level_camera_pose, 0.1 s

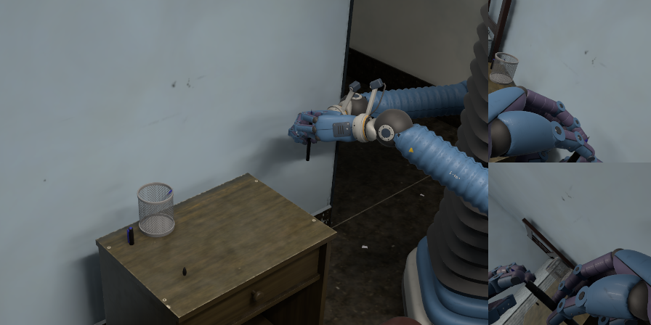R 187 977 1658, -17 -1 -98, -98 0 17, 6, tips 15 31 144, 24 52 143, 7 52 142, -10 36 58. L 190 911 1648, -32 35 88, 94 -2 35, 9, tips 21 -35 144, 24 -52 141, 6 -67 142, -9 -32 70. Camera 1560, 1 54 84, 100 -2 0
R547744664483499402402500517006t500500500i500500500m500500500r500500500 L548728662468535588594498535009t500500500i500500500m500500500r500500500

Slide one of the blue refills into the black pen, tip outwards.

R547744664483499402402500517000t502516499i498492497m499493497 L548729662468535588594498535006t500497500i500502499m500501500
